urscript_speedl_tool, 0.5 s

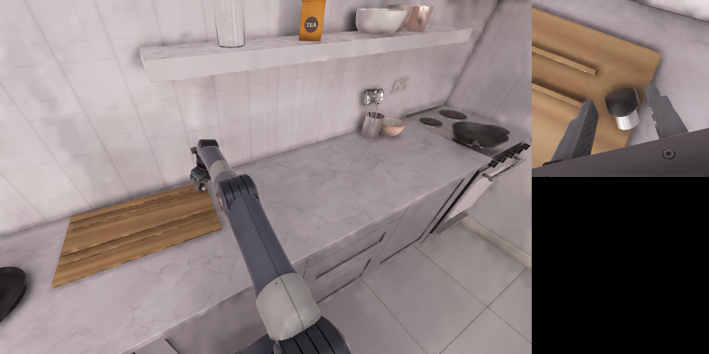R -291 653 749, -32 93 17, 48 1 88, 50. Base. Camera 701, 0 63 77, 100 0 0

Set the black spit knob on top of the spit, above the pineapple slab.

speedl(in_tool([0.000, 0.000, 0.027, 0.00, 0.00, 0.00]), a=5)
rq_move(154)
set_base([0.000, 0.000, 0.000])
